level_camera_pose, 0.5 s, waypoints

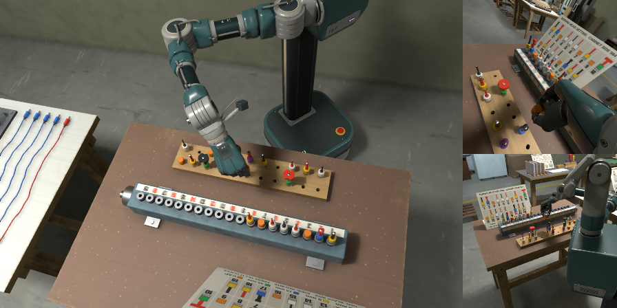R -87 950 465, 23 97 8, 33 0 -95, 7, tips 15 31 124, 16 61 125, 6 44 63, -10 41 57, -22 41 51. Base. Camera 1874, -12 87 47, 99 13 0
R478737366523597508533500405007t500500500i500500500m500500500r500500500l500500500 B500500500

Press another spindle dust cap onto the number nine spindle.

R471735340522597508533501405000t503526490i505474489r499501499l500499500
